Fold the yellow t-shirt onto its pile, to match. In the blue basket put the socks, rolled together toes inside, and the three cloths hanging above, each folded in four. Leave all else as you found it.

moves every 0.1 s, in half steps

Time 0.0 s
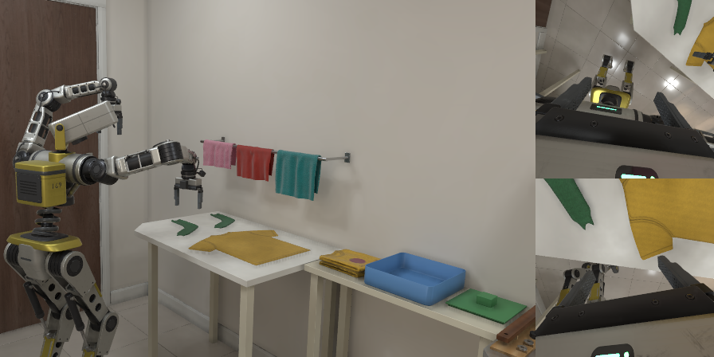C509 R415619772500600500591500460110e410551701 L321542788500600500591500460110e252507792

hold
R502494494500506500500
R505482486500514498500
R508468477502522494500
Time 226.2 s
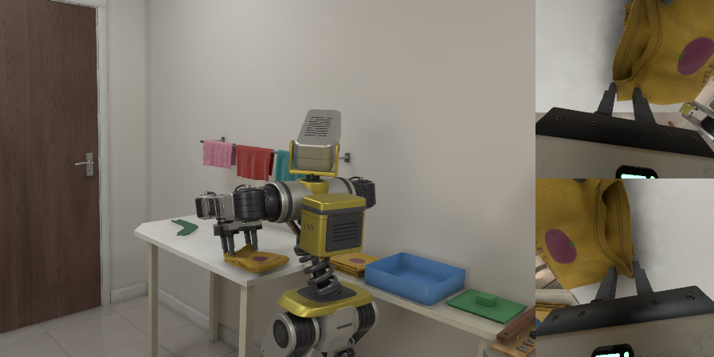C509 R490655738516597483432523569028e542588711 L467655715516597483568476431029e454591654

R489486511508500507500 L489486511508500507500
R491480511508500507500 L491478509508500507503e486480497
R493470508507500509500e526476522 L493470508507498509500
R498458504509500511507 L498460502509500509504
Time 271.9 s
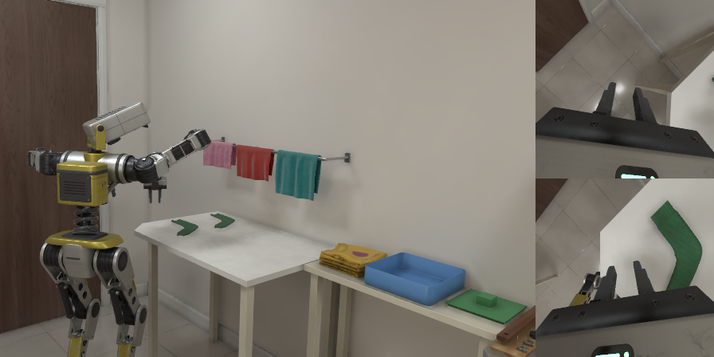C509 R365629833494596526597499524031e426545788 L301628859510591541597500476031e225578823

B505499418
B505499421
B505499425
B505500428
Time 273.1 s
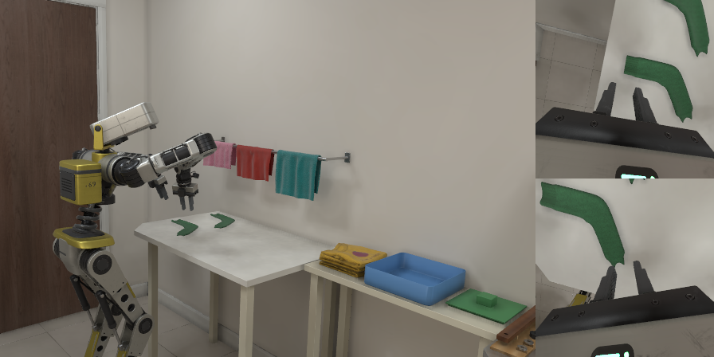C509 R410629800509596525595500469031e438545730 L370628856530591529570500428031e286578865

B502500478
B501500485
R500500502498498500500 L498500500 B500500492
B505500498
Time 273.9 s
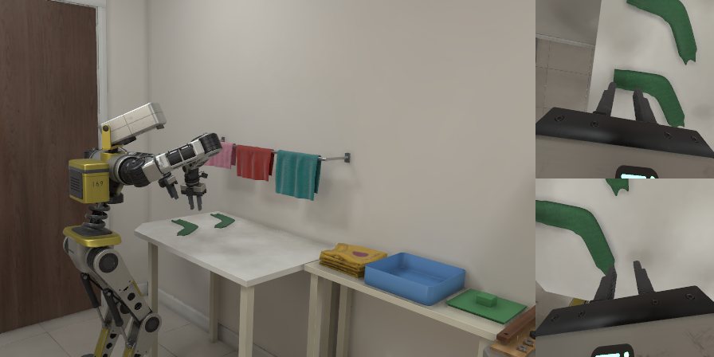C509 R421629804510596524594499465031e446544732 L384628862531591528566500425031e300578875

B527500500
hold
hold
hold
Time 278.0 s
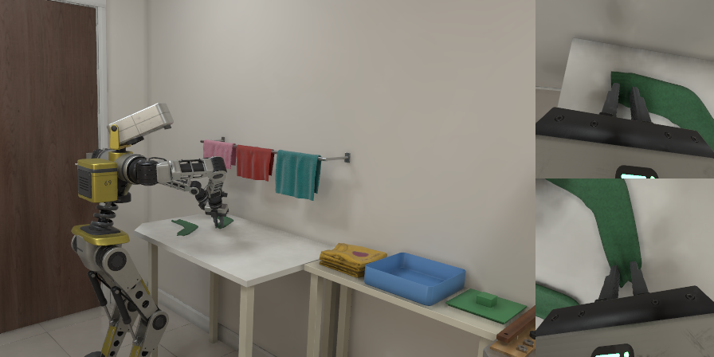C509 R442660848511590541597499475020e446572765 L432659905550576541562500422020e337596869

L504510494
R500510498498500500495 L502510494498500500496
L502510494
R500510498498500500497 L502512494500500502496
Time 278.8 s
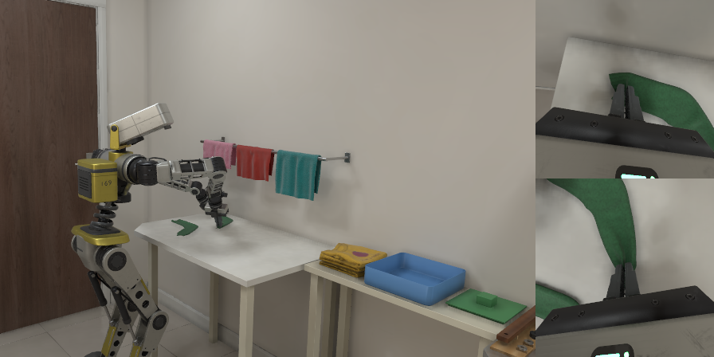C509 R442660848511590542597500475004e446572765 L433659904551576541563500422004e338597869

L502510494
hold
hold
hold
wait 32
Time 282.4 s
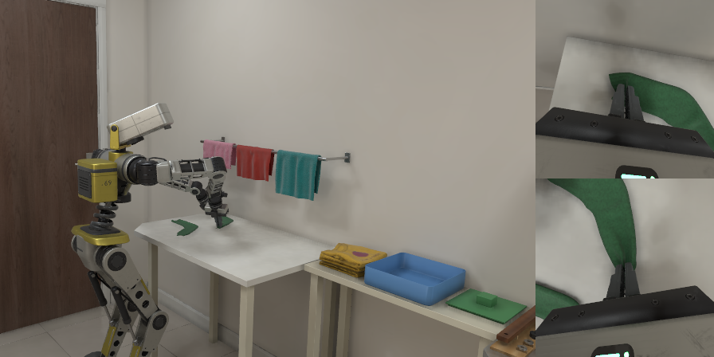C509 R442660848511590542597500475004e446572765 L433659903551576541563500422004e338597869

R492496493498500502500 L493498489
R485482485 L483484481498502502500
R476466474498498502500 L472470470498500502500
R468458466 L463462461498498502500
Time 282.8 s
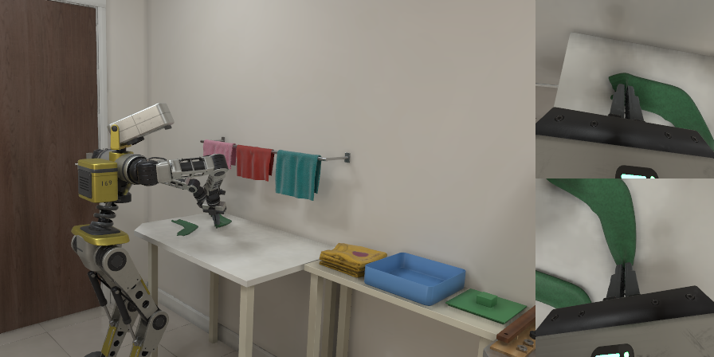C509 R438655844510591540597500476004e447569763 L429655898550577540563500422004e333595871

R465462455498498500500 L459466453498496502500
R466466449498496500500e508460473 L460468449498496502500
R468468447498496502500 L462468445498496502500
R470468448498496502500 L462468443500496502500e473480512
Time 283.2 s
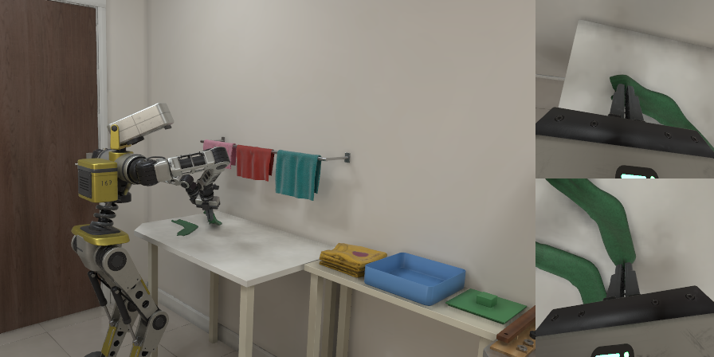C509 R431647834508591540598500478004e450561756 L421648887548578540565500424004e325592875

R474468444496494502500 L466466441500496502500
R478464440498494500500 L468462441498494502500
R483466437498494500500 L470460440498494502500
R483468437498494500500e515494437 L470464440500494502500
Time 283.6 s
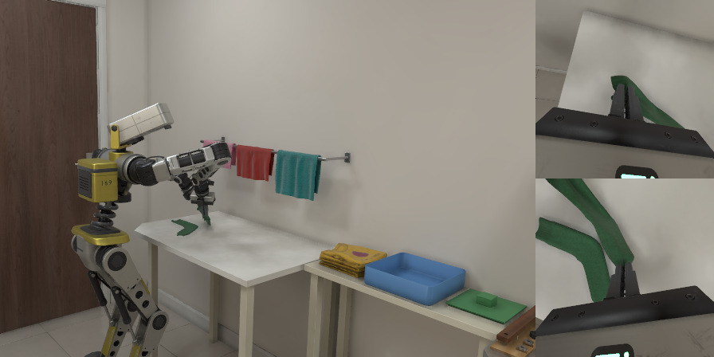C509 R427640821507592539598500483004e452555745 L414640874546579541568500426004e322589877

R480476442498494502500 L470472444500494502500
R474486450498494502500 L466482449498494502500
R464500465 L459496463e486496503
R457514479 L456512477e476500504
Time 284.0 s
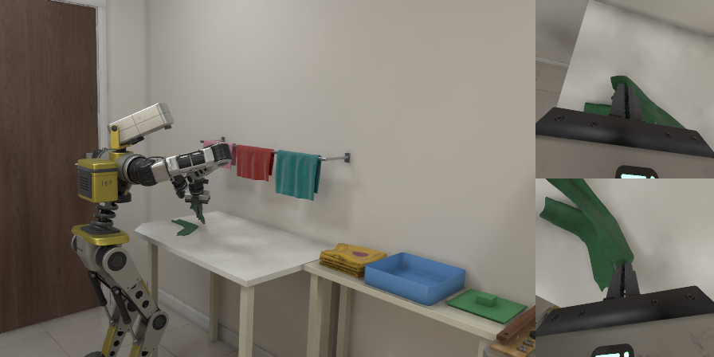C509 R421638811505592538599500486004e454554736 L406637865544579542570500429004e320588877

R459520489 L459520489
R468518496 L466520495
R480512499 L480512499
hold
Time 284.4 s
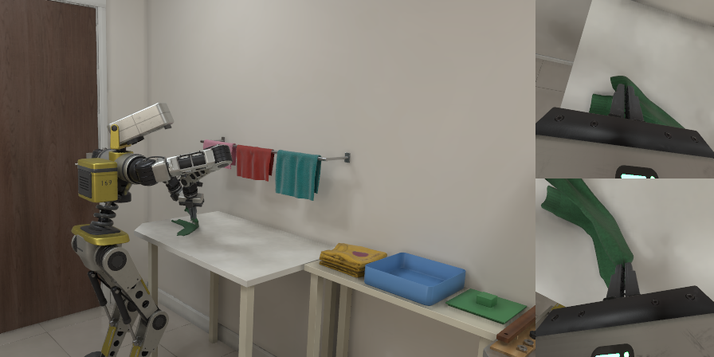C509 R415641810505592538599500485004e454557741 L400641864544579542570500429004e315589878

hold
hold
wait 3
R490506497 L490506497
R478514494 L478514494
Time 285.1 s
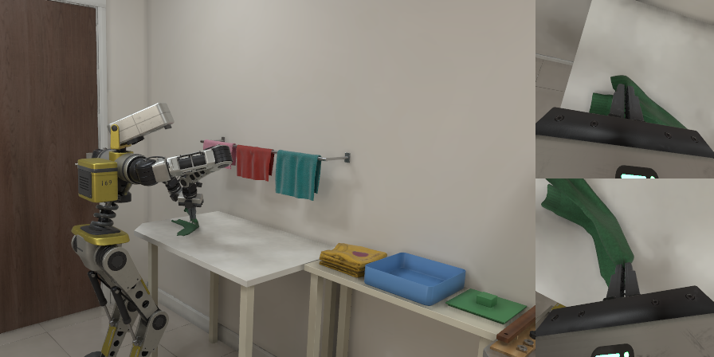C509 R413642810505592538599501486004e454557741 L399641863543580542570500428004e314590878

R469522492 L468522494502500498500
R467528492502500498500 L467530492
R467536492 L467536492
R471542492 L471542492
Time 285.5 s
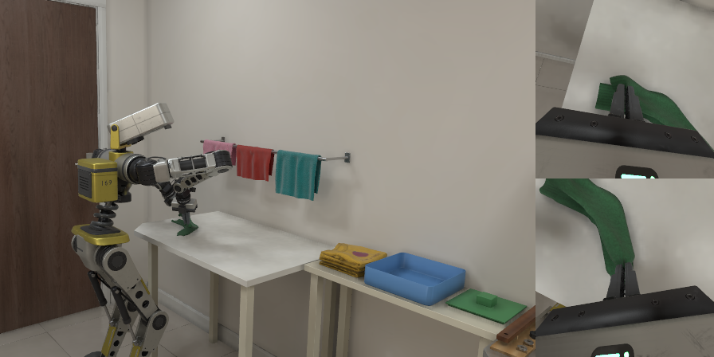C509 R407648808506592539599500486004e454563747 L392648862544579543570500428004e309593877

R475544492 L475544492
R480544493e494534526 L478544494e490516495
R484536495e494526522 L486536497e494510498
R490526497500500500509 L492526499500500500509
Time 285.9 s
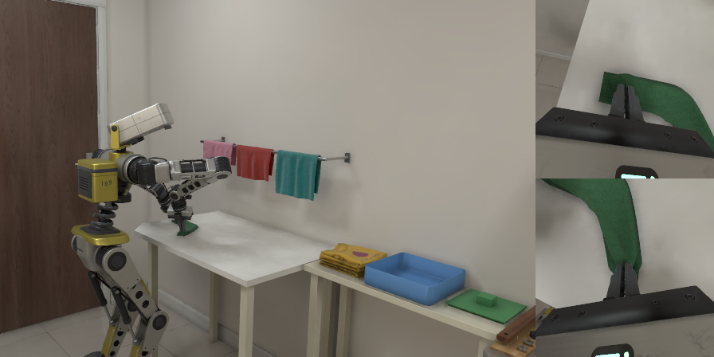C509 R402657807506592539599500486004e453570752 L388656861544579543570500428004e306596877

R496514500 L492514501
R500506500500500500510 L492506505500500500516
L493500508
R500500498498500500509 L493500508500500500509
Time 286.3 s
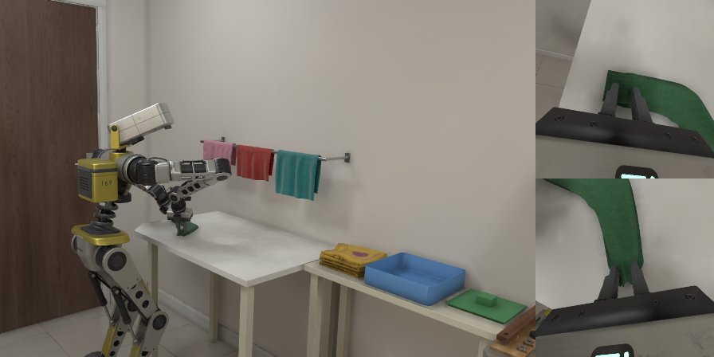C509 R402658807506592539599500486031e453572752 L386658862544579543570500428031e304597876

L493500508
R500498500500500500500 L494500506
L496500504
hold
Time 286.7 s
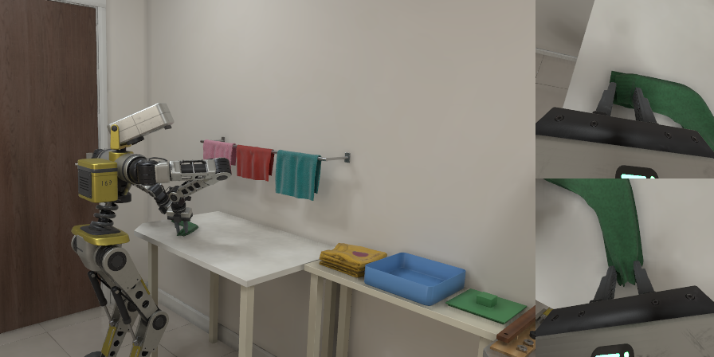C509 R402658807506592539599500486031e453572752 L385658863544579543570500428031e302596876

hold
hold
R500482498500500500503 L496474496500498500503
R500460494500500500506 L493450491500500502500
R507450488502496500500 L491448483501508512500
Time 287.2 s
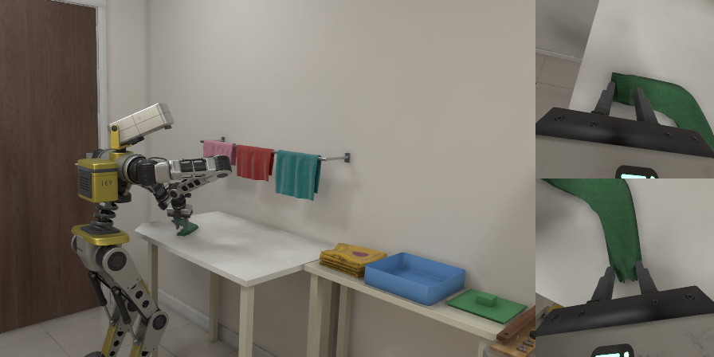C509 R402652806506592539599500486037e453569751 L384651861543579543570501428034e302594877

R519454483502490500505 L492460473500516522500
R540460477502486500500 L499468462500522528500e542468507
R556464470502484500504e513466401 L505472454500524530500
R571468467502484500500e513494375 L512476447500522530500
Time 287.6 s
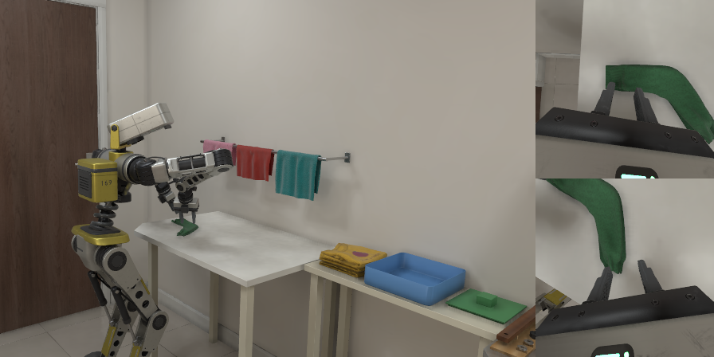C509 R412644800502591541600500496046e456560736 L384644853533587537556514418034e309588878

R579474464502484500504e506522360 L514482441498522530500
R585482462502484500500e494538365 L519486437498524530500
R581492462502484500505e484530385 L519492435498524530503
R577496466502484500500e481522406 L519496435498526526500
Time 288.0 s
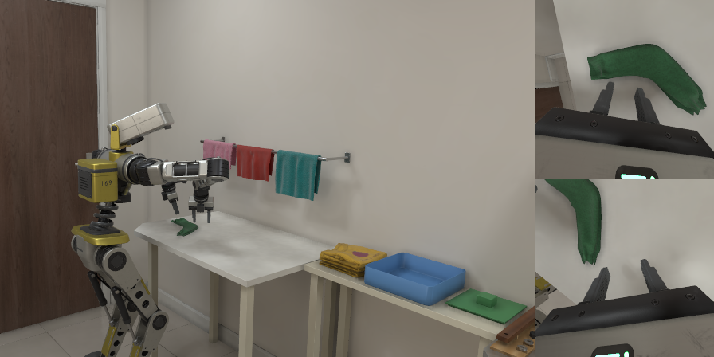C509 R429640793496591542600501507055e455566708 L388642839519593531536523410037e327586876

R574498469500482498505e481518430 L521500435494528524500
R572500469500482498500 L523504432493530520500
R572502471500482498504 L525508428489530517500
R574500471500482500500 L530510424489530517500
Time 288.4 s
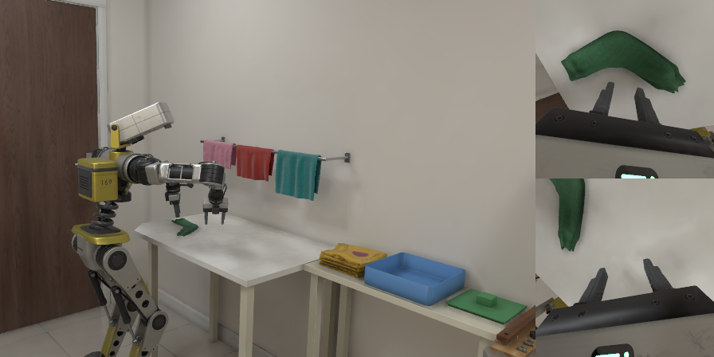C509 R445640786491590542598500520064e451569695 L393643825511597522512520403037e341585870

R574500473500484500504 L532514422489532517500
R570500475500484498500 L532516424489530515500
R562500479500486498500 L527516430489526513500
R549500484500488500500 L522514441491520509500
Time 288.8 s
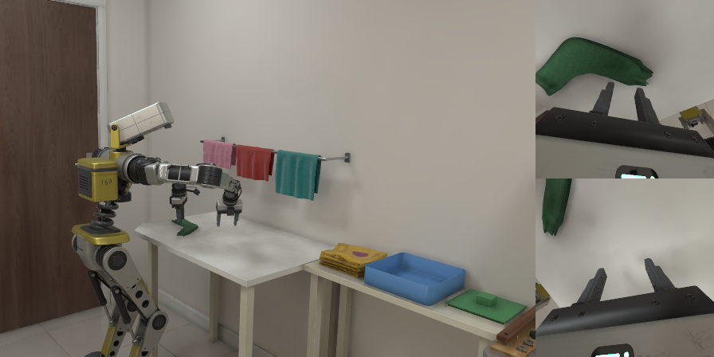C509 R459640781487590541595500530068e449570692 L400646809503599513490513401037e354588861

R537502487498492500500 L519512457493516508500
R521500494 L510508477
R506500498500498498503 L503502492
hold
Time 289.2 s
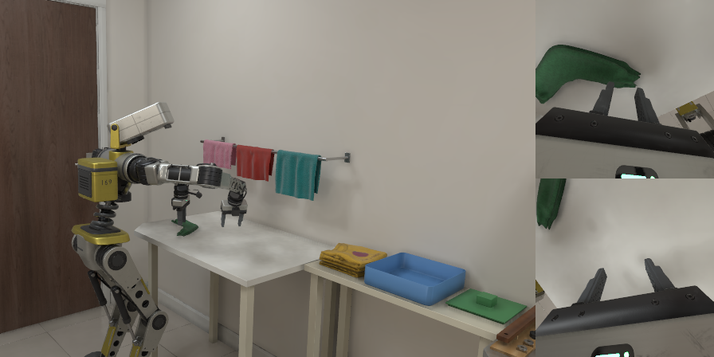C509 R463640780486591540594500534071e450571692 L402647805501599511484511402037e358590856

R500500500500500500500
hold
hold
hold
L502516498498500500500
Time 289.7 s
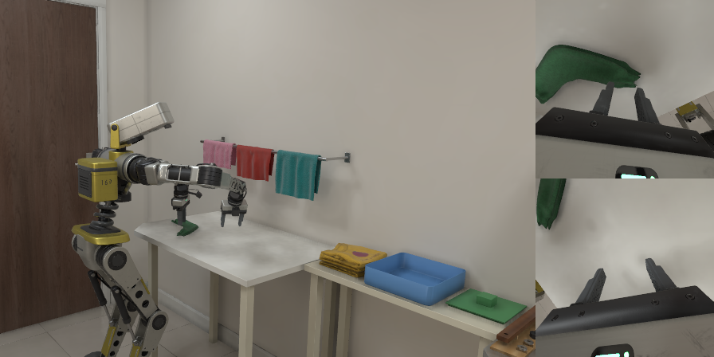C509 R463640780486591540594500533071e450571692 L402647805502599510484510402037e358590856

L502530496496500502500
L500538496494502502500
L502536496492502499500
L502536498494500500500
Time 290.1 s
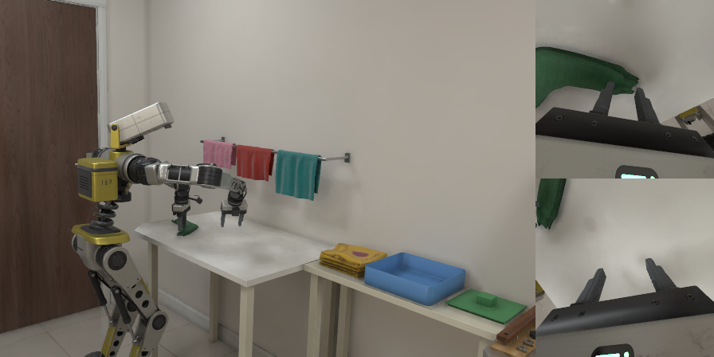C509 R463640780486591540594500533071e450571692 L402655804501600506484506402037e356594856

L502532498494500502500
L500520498
hold
hold
L500500500
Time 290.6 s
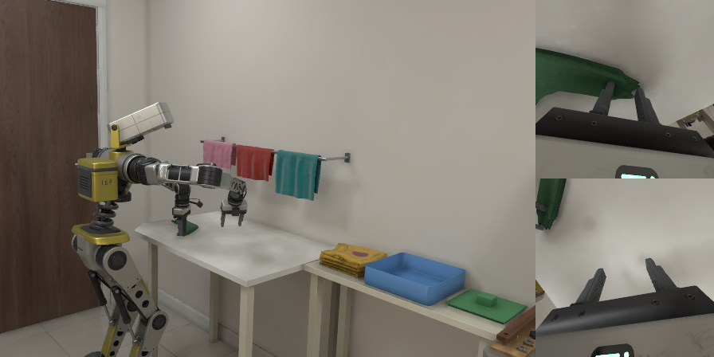C509 R463640780486591540594500533071e450571692 L402659804500600504484504401037e355597856

hold
L500502500
L500504500
L500506500
L500506500
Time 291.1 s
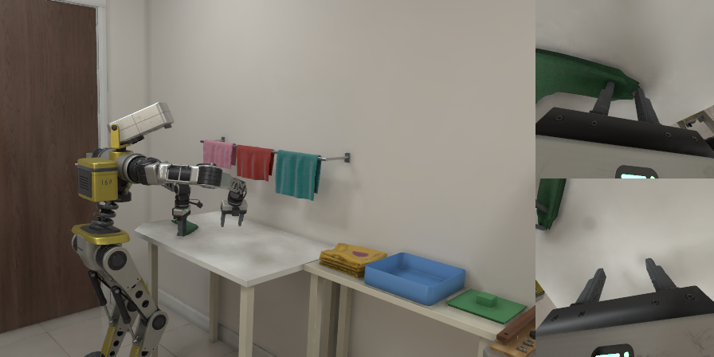C509 R463640780486591540594500533071e450571692 L402659804500600504484504401037e355597856

L500506500
L500506500
hold
hold
L500502500
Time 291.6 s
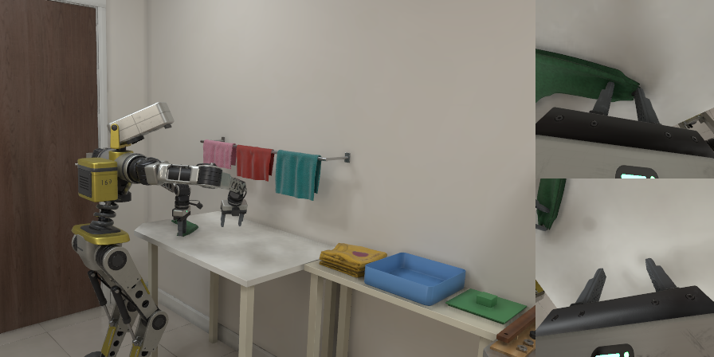C509 R463640780486591540594500533071e450571692 L402660804500600504484504401037e355598856

L500504500500500500493
L500504502
L502504504500500500490
L502504506
